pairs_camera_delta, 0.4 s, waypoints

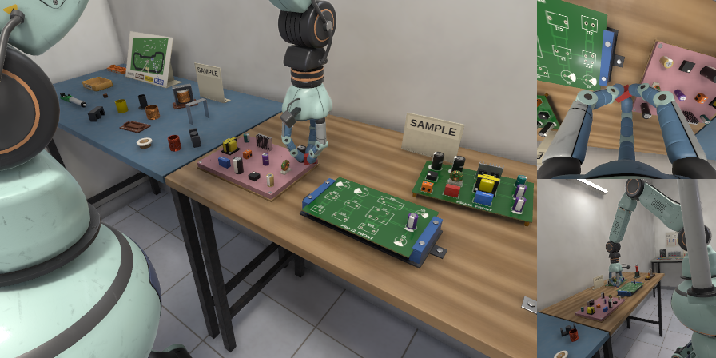R 80 -52 744, 6 83 55, -55 -43 71, 10, tips 0 -13 148, 11 6 148, -12 8 147. Base. Camera 467, -6 -83 -55

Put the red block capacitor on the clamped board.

position x=+35 y=+54 z=-82 rotation rx=+1.7 ry=+28.6 rz=+18.9 grip=-10 thumb thumb_x=+0 thumb_y=+7 thumb_z=-3 index index_x=-7 index_y=-5 index_z=-4 middle middle_x=+6 middle_y=-4 middle_z=-3
